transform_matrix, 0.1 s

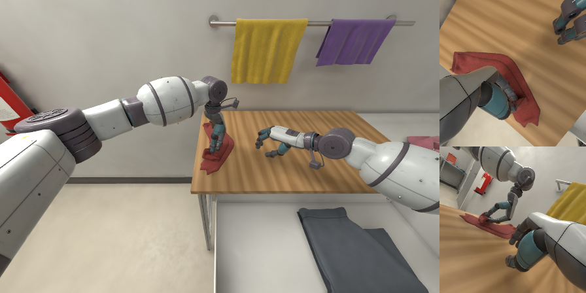R 722 -188 220, 32 35 -88, 59 66 47, 30, tips 21 33 153, 30 83 155, 6 84 154. L 741 28 199, -63 25 -73, -68 28 68, 0, tips 22 -52 151, 30 -70 154, 6 -66 152. Base. Head 0 42. Camera 237 0 673, 74 0 -67, 0 -100 0
right matrix: -0.744 0.589 0.317 0.722 0.669 0.657 0.348 -0.188 -0.004 0.471 -0.882 0.220; gripper: 0.030; thumb: 0.021 0.033 0.153; index: 0.030 0.083 0.155; middle: 0.006 0.084 0.154
left matrix: -0.374 -0.679 -0.632 0.741 -0.928 0.277 0.251 0.028 0.004 0.680 -0.733 0.199; gripper: 0.000; thumb: 0.022 -0.052 0.151; index: 0.030 -0.070 0.154; middle: 0.006 -0.066 0.152
base: 0.000 0.000 0.000
head: 0.000 0.734

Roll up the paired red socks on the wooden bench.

right matrix: -0.744 0.588 0.318 0.721 0.668 0.657 0.348 -0.188 -0.004 0.471 -0.882 0.220; gripper: 0.031; thumb: 0.022 0.033 0.153; index: 0.030 0.084 0.155
left matrix: -0.375 -0.683 -0.626 0.743 -0.927 0.277 0.253 0.028 0.000 0.676 -0.737 0.201; gripper: 0.018; thumb: 0.021 -0.037 0.153; index: 0.030 -0.079 0.155; middle: 0.006 -0.079 0.155
